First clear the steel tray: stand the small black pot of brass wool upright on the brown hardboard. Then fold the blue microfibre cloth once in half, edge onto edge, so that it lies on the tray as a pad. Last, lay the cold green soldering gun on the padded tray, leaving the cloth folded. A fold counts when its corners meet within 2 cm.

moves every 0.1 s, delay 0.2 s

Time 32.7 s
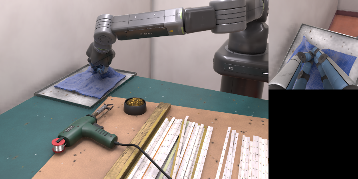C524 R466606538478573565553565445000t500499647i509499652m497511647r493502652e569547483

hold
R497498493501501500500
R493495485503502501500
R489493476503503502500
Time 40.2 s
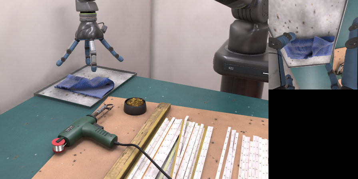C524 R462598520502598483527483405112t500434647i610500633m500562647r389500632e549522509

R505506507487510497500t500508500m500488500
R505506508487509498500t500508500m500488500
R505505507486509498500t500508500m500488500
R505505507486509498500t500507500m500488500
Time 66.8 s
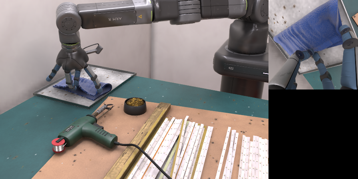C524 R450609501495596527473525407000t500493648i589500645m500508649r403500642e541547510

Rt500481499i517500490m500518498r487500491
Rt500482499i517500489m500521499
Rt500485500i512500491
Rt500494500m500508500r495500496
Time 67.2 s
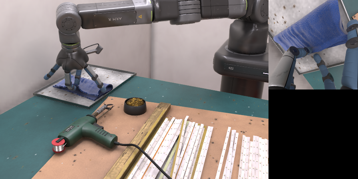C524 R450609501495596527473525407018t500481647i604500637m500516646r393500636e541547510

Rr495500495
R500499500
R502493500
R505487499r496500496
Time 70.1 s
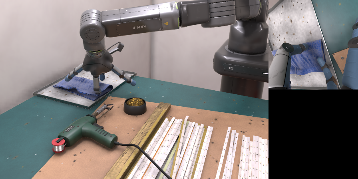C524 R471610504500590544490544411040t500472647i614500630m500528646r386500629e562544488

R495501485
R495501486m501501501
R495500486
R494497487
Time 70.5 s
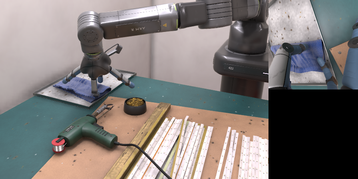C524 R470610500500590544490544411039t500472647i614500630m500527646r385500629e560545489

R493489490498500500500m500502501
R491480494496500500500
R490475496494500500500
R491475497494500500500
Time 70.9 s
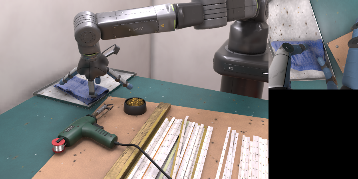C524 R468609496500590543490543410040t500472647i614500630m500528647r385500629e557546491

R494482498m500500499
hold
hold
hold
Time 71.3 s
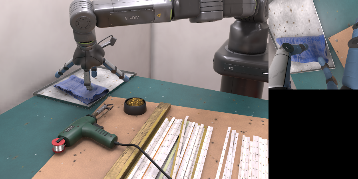C524 R466602495500592538490538408040t500472647i614500630m500528647r385500629e554542494

hold
R498492496t500497500m500503501
R497485489499499501500t500491500m500509501
R497475478498496501500t500486500m500514500
R498471468496492502500t500483500m500517500
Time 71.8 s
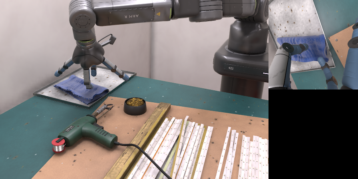C524 R466601495500593538490538408041t500471647i614500630m500529646r385500629e554542495

R500474460493487502500t500484500m500517500
R502480456491482503500
R505487454489479503500
R506492454489478503500
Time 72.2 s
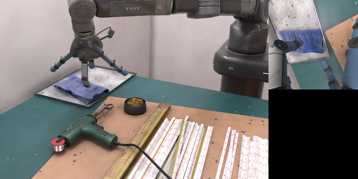C524 R465593487497594535496535406076t500453647i614500630m500545647r385500629e553539497

R507495456488478504500
R506497457488478504500
R507497457488477504500
R506497457488477504500
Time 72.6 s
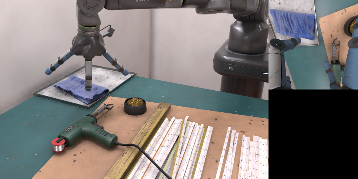C524 R466590473487597522516524404087t500448647i614500630m500552647r385500629e559534492

R507497457488477504500
R506496458488477504500
R506497457488477504500
R506496458488478504500
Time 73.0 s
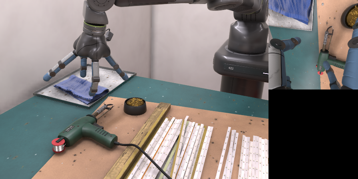C524 R468589459480598506538513408087t500448647i614500630m500552647r385500629e566530488

R505498461490480503500
R504497468491484503500
R503499479494489502500
hold
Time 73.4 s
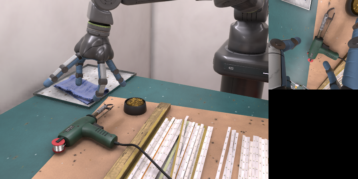C524 R469588446477597489558504419087t500448647i614500630m500552647r385500629e569527487

R501500495
hold
hold
hold
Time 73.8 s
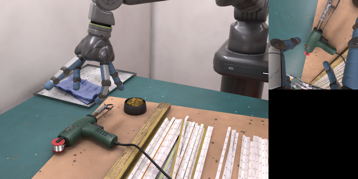C524 R470588441477596482565501424087t500448647i614500630m500552647r385500629e569527487

R496506496t500501500m500499500
R492513491500499500500t500505499i499500500m500493499r502500502
R487521485500497501500t500501500i501500499m500499500r500499500
R483526481r500500499
R482529479500496502500i504500496r499500499
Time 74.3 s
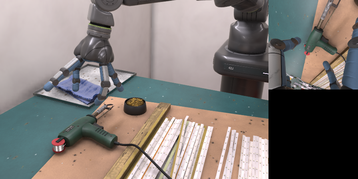C524 R469589440477596482566501425085t500449647i614500630m500550647r385500629e568528488

R482531480i503500497
R487531484499497501500
R492530490i503500497
R496528494
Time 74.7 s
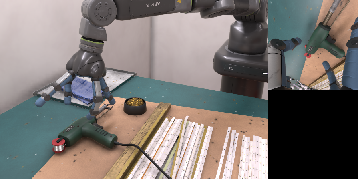C524 R464597434476595481568503427085t500449647i613500631m500550647r385500629e558538492

R498525497
R499521499
R500517500
R500511500
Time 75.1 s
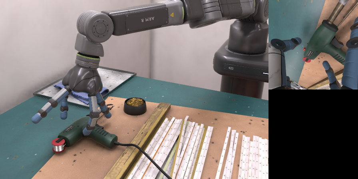C524 R462606431476595480569502428085t500449647i613500631m500550647r385500629e552546496

hold
Ri502500498
Rt500503500m500497500
R499502500500500501500t500505500m500495500
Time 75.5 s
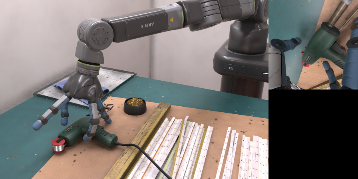C524 R462610431476595480569502428085t500449647i613500631m500550647r385500629e552547496

Rt500505500
Rt500505500m500495500
Rt500505500m500495500
Rt500506500m500494500
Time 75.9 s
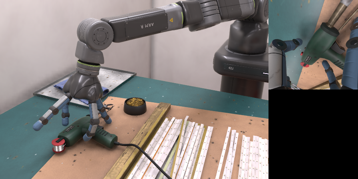C524 R462610431477595481569503428077t500453647i612500632m500547647r385500629e552548496

Rt500506500m500494500
Rt500506500m500494500
Rt500506500m500494500
Rt500506500m500494500
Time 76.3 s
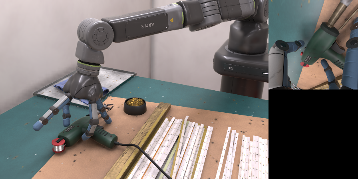C524 R462610431476595481569503428065t500460647i612500632m500541647r385500629e552548496

Rt500506500m500494500
Rt500506500m500494500
Rt500501499m500493499
Rm500493499
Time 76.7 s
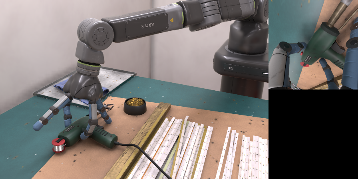C524 R462610431476595481569503428052t500467647i612500631m500535647r385500629e552548496

Rm500493499
Rm500494500
Rm500499499
Rt500510497i501500499m500486494r503500503
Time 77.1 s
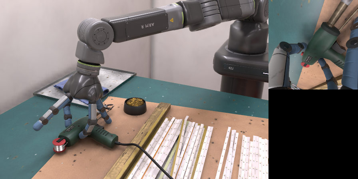C524 R462610431476595481569503428046t500467646i612500631m500530647r385500629e552548496

Rt500520492i498500502m500473486r506500505
Rt500526488i495500504m500464479r506500505
Ri493500506m500466480r506500505
Ri492500506m500466480r506500505
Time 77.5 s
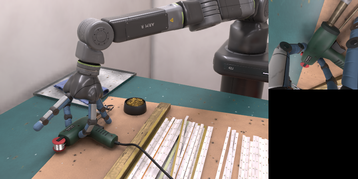C524 R462610431476595481569503428042t500469646i612500632m500527646r387500631e552548496

Ri493500505r506500505
Rr507500505
hold
hold
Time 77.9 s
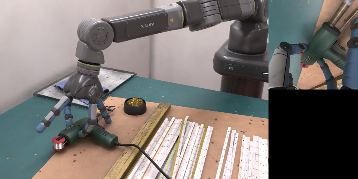C524 R463610431477595481569503428040t500470646i610500633m499526646r394500636e552548496

R498497500m501466481r503500502
R499490501499500501500
R499483502
R499476503500500500500i493500505
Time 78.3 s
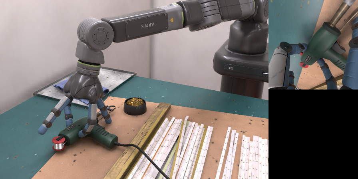C524 R463610432477595481569503428040t500470646i610500633m499526646r399500640e552547496

R500471506i493500504
R501467509502500498500i493500504m502466480
R501467511502500498500i493500504
R501470510502500498500i493500504
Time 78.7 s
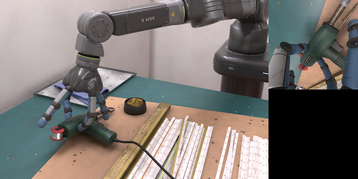C524 R462604432476595481569503428040t500470645i603500638m499526646r401500641e554544495

R501479507i493500504
Ri493500503
R500495502501500499500
hold
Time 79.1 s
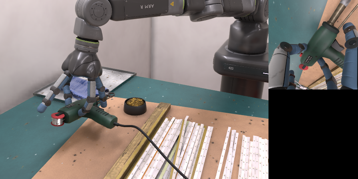C524 R463595435478596483569503428040t500470645i595500643m500526646r401500641e553540496

R500499501
hold
hold
R499497507500501499500
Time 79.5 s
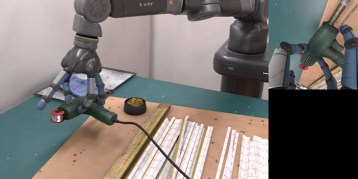C524 R463594436479596484569503428040t500470645i590500645m500526646r401500641e552540497

R498495514500502499500
R495492526500504499500
R493490535501505498500
R491489544501506498500
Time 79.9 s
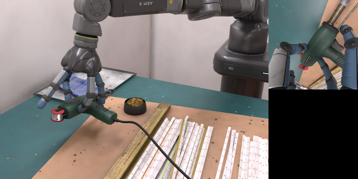C524 R462594437479596484569503427040t500470645i590500645m500526646r401500641e552539497

R490490550502507498500
R489492555502508498500
R488495558502509497500
R488497560502509497500
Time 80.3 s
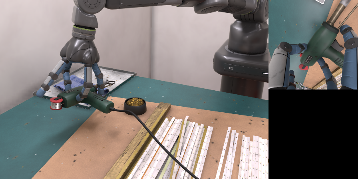C524 R460591449480597485565502424040t500470645i590500645m500526646r401500641e556533495

R488499561501509497500
R488500562501509497500e495487511
R487500562502509497500
R487500562502509497500
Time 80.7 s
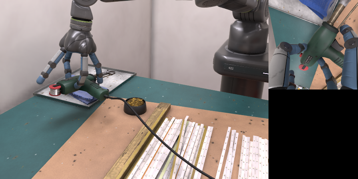C524 R456590466481598489557502418040t500470645i590500645m500526646r401500641e557529496

R487500562502509497500
R487500562502509497500
R487502561502509498500
R488506554501508498500
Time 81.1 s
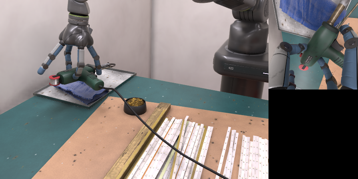C524 R452590485483598492549502413040t500470645i590500645m500526646r401500641e554526500

R490512546501507498500
R493519535
R495524525501504499500
R497525516
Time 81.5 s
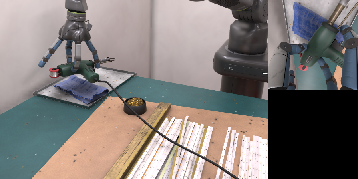C524 R449592502484599495542502409040t500470645i590500645m500526646r401500641e550526505

R498523510
R499515505
hold
hold
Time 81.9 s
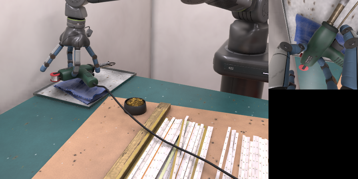C524 R447599509485599496539502408040t500470645i590500645m500526646r401500641e548529506

hold
hold
R500504499
R499508498
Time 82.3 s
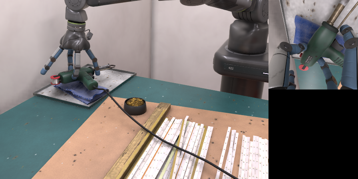C524 R447601509485599496538502408040t500470645i590500645m500526646r401500641e548530506

R499512498
R499512498
R499511499
R500511499
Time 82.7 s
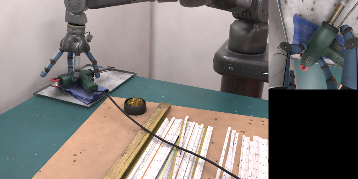C524 R447604509485599496538502408040t500470645i590500645m500526646r401500641e547531506

R500511500
R500510500
R500507500
hold
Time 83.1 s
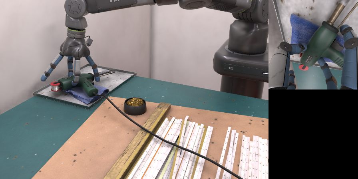C524 R447607509485599496539502408040t500470645i590500645m500526646r401500641e547532505

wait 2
R500501500t500519492m500473487
Rt500506498m500490497
Rt500499500m500501500
Rt500499500
Rt500499500m500502500
